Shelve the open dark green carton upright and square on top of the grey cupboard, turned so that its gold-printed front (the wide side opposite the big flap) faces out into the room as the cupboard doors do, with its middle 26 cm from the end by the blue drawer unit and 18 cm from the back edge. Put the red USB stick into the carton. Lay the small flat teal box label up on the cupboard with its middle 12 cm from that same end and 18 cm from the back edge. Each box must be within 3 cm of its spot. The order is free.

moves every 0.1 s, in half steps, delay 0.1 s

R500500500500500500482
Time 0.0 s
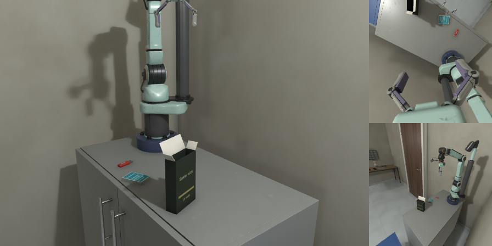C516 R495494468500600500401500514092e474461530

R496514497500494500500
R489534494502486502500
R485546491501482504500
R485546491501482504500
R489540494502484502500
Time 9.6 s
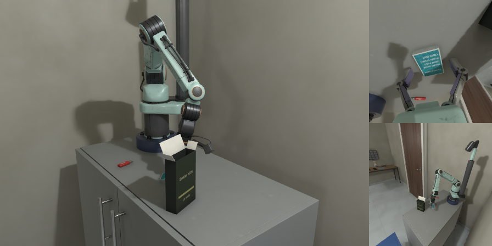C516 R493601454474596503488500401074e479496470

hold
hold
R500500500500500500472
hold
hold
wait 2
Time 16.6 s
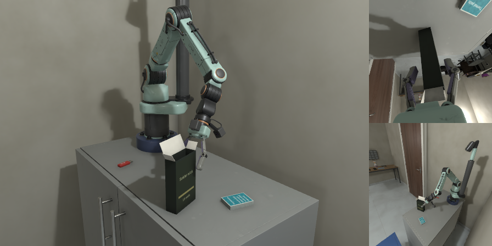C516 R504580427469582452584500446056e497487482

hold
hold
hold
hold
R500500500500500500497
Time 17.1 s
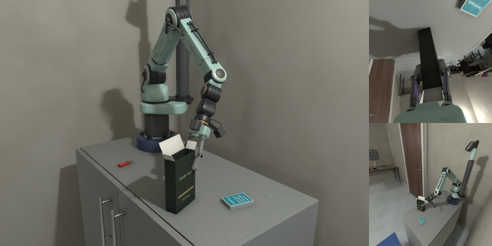C516 R504580427469582452584500446032e497487482

R500494500
R500484500500500500496
R500474500500500500508
R500470500
R500474500
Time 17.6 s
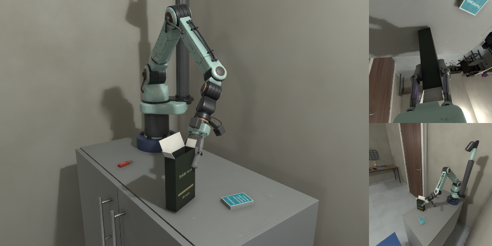C516 R504578427469582452584500446031e496486483

hold
hold
R500498500
hold
hold
hold
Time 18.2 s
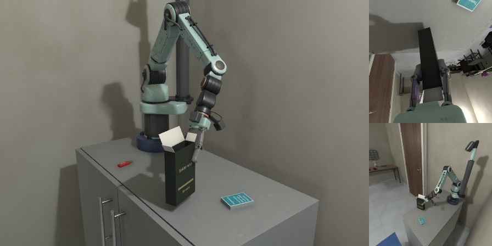C516 R504574427469582452584500446031e496484485

hold
R504500503500510500500
R507500505500522500500
R510500510500538500500
R514500513500550500500
R516500515500556500500
R518500515498560500500
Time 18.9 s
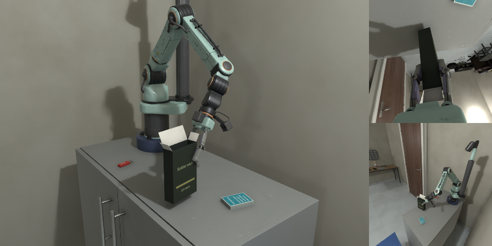C516 R506575428459582461569500428031e501488483

R518500515498560502500
R518500515500560502500
R518500515500560500500
R518500515500560500500
R518500515500560500500
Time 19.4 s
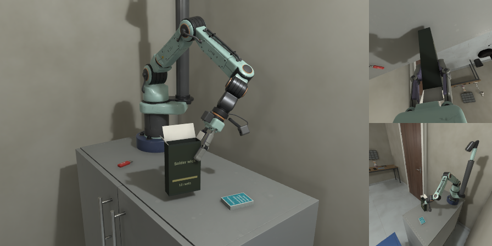C516 R510574432445582482530500405031e510498481

R518500515500558500500e550556505
R520502516500558500500e551556509
R520500516500558500500e549556513
R520500516500560500500e539560507
R520498516500560500500e528560501
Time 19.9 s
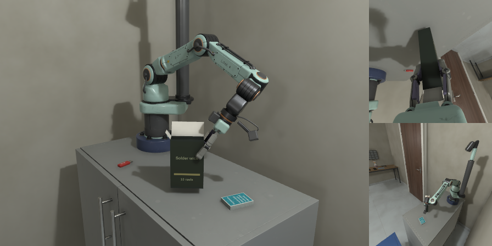C516 R514575435443582508486500401031e521511482

R519498518500560500500e517556495
R519500518500560500500
R520500516500560500500
R518500515500560500500e483520479
R518502515500558498500e478506478
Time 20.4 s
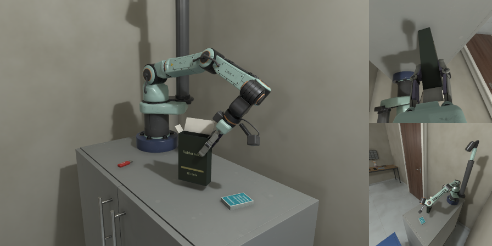C516 R518575438452582532444499417031e522521480

R518504515500554498500e475498479
R512514510500542500500e479502482
R509524508500528500500e484506485
R504528503e488508490
R502526500e493506493
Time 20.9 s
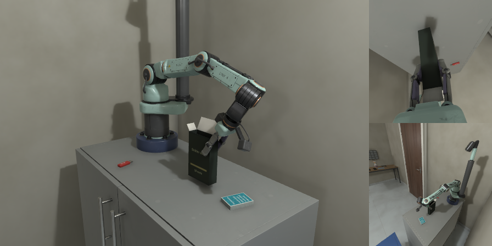C516 R521577441465582546420500439031e518521476

R500516500
R500508500500500500521
hold
hold
hold
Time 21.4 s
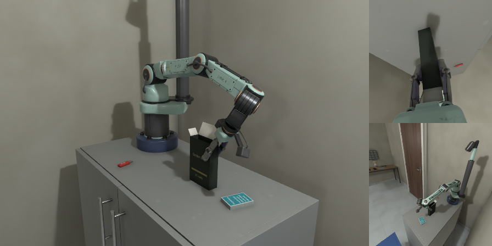C516 R521580441466582546420500440036e517522476

hold
hold
hold
hold
R506490491495500495500
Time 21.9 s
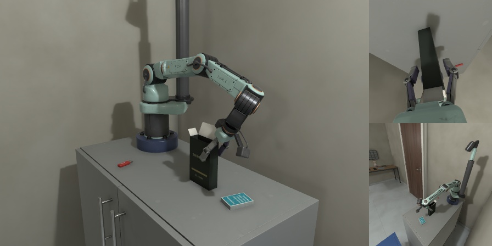C516 R521580441466582546420500440052e517522476

R514480478488500490500e490476498
R521468463478502484500
R518462454473504479500
R488472451475512481500
R452486453482522485500
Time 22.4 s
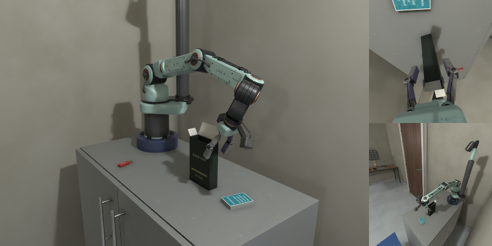C516 R524576436473589537419500441052e515517475

R414502456492532488500
R393512461497538491492
R384516469501540492500
R384518479503542494500
R385518496505544495500
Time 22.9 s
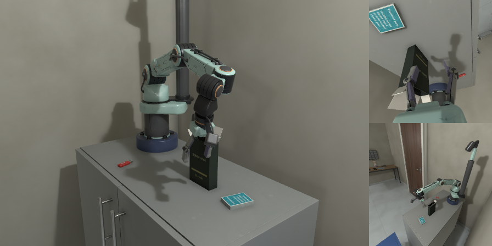C516 R504576426491593535407505463046e496513466

R388520513507544495500e384480479
R392522534509544495500e359466491
R399522551511546496500e342460506
R405520568513546496500e334466521
R409518579513548496500
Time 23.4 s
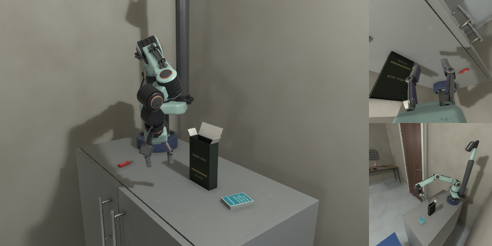C516 R481581432507591541400509497044e466507465

R410518585515548497500
R409520587517548497500
R407522589521546496500
R407522589523546496500
R407522589525544498500
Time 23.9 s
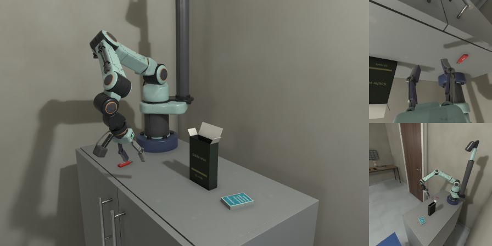C516 R461585450526585546406510533044e435507476

R409522587525544498500
R416524587526540501500
R426526582524536500500
R456530567518524499500
R486532546510514500500
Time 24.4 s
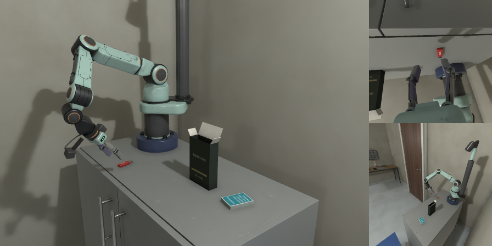C516 R444590467540577550420503560044e422509486

R502524525
hold
hold
hold
R507510505500498500500
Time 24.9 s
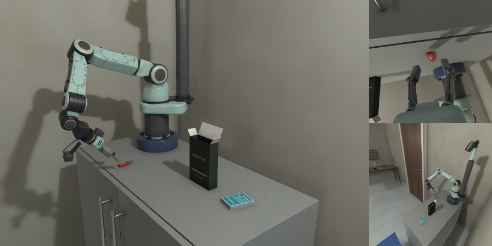C516 R442594473543574551424500565044e418512490

R514520513
R519530520500498500500
R520534522
R517530519
R513524517
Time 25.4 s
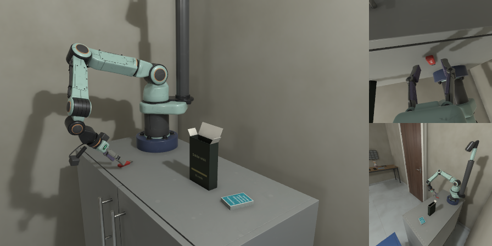C516 R445599476543574552423500564044e416515491

hold
R503506505
hold
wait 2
R500500500500500500460
R500500500500500500460
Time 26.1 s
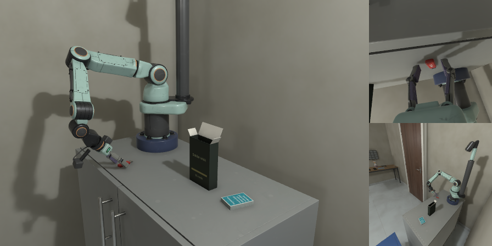C516 R446601478543574552423500564044e415517492

R500500500500500500460
R500500500500500500460
hold
hold
R498488498
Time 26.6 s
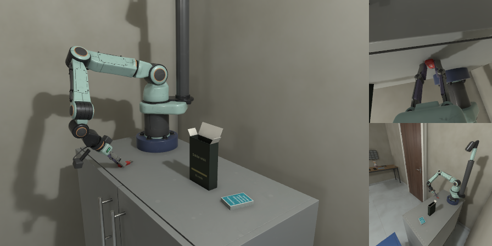C516 R446601478543574552423500564017e415517492

R495468493
R500446488495492495500
R516432480486480485500
R535428476478464474500
R551430475470454464500
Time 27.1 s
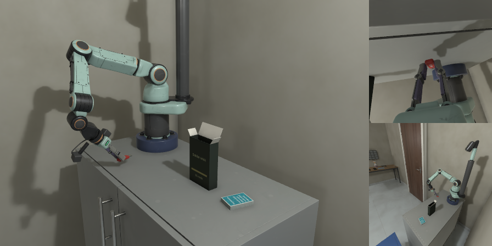C516 R447592475543575551419507558017e418509492

R559436474466448461500
R563438475465446459500
R563440475463444459500
R565440475463444459500
R565440475462444461500e518474501
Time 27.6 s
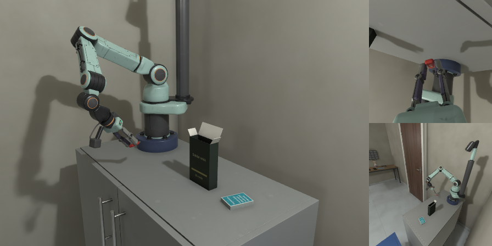C516 R459579470544575549410539522017e422501492

R565440475462446461500
R563440475462446461500
R563440475462444461500
R563440475460444462500
R563442475460444462500
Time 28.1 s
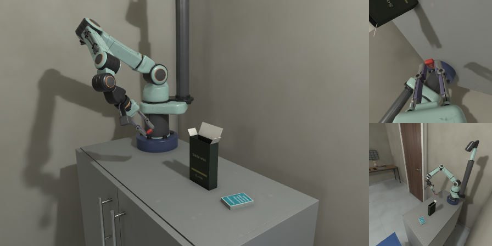C516 R473566465546576546427562471017e426495492

R563442475460444462500
R563444475460444464500
R565448475460444464500
R565454475460446464500
R563464475462444465500
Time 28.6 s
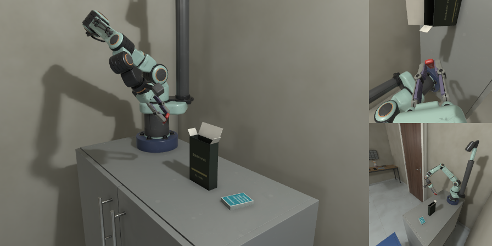C516 R488553459548577543471560425017e434489490

R563472475460444464500
R564480473459444466500
R564488473457444466500
R564496473459444466500
R563502475457444466500
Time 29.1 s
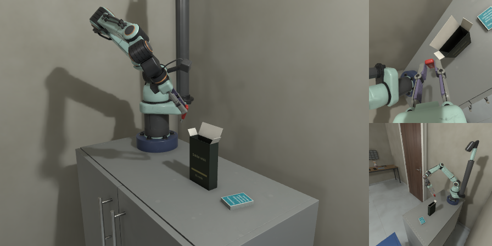C516 R501548454550577541516538409017e440489486

R561508476459448468500
R557514478463452471500
R542522481471462479500e525516474
R522530488482478487500
R507528493
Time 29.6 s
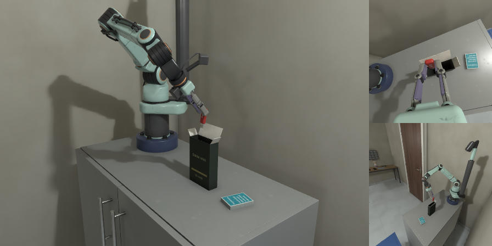C516 R514550448552576538557502418017e448491479

R500518498
hold
hold
hold
R498510500500498500500
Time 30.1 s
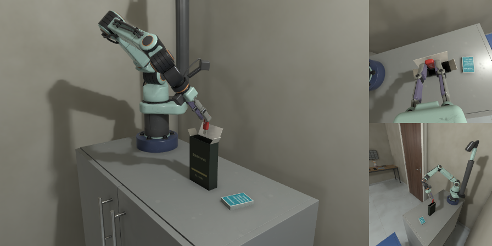C516 R514553448552576538558500419017e448492478

R498520500500496500500
R496534497
R495546495
R495552495
R494554497
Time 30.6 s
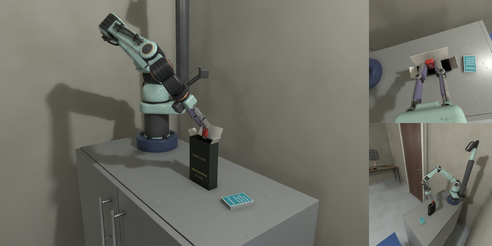C516 R514561447552576539560500420017e449495476

R494546497
R494536497
R496520497
R500508500500500500511
R500502500
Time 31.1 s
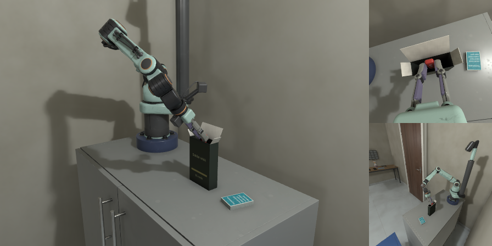C516 R513568447552576539560500420017e449498474

hold
hold
hold
hold
hold
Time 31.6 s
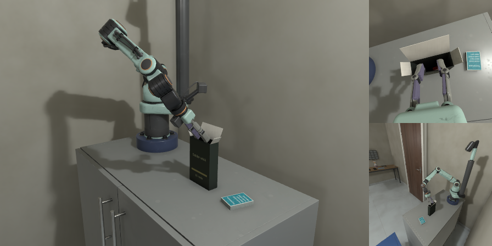C516 R513568447552576539560500420028e449498474

hold
hold
hold
hold
R494488497
R489476492
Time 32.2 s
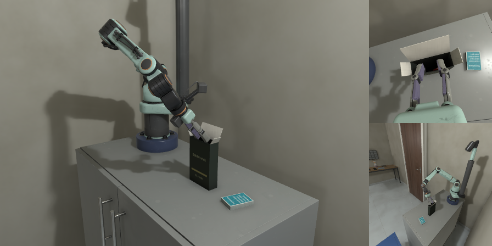C516 R513568447552576539560500420028e449498474

R482458487
R479444482
R475430479
R475424481500500500540
R478432484500500500540
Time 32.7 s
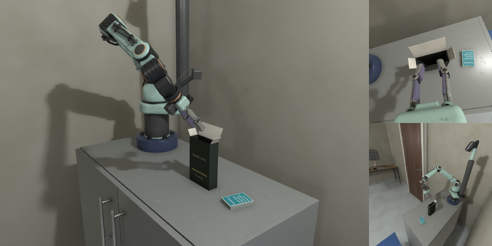C516 R509557443552576538560500420028e449494476

R484446489500500500540
R489468492500500500536
hold
hold
hold
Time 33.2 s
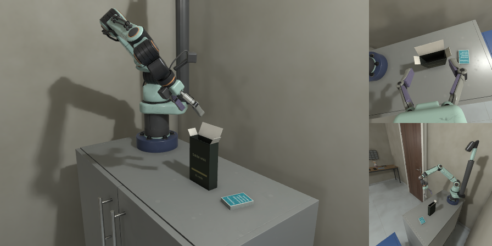C516 R506548441552577538560500420072e449490479

hold
hold
hold
hold
hold
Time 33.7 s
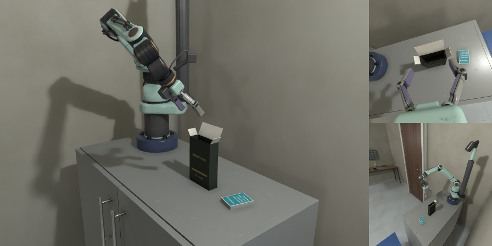C516 R506548441552577538560500420072e449490479

hold
hold
hold
hold
hold
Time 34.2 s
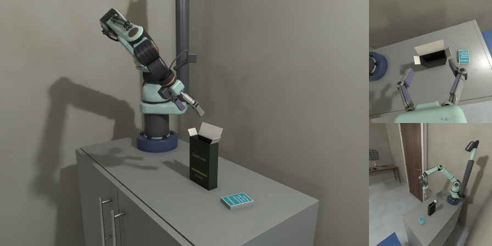C516 R506548441552577538560500420072e449490479

done
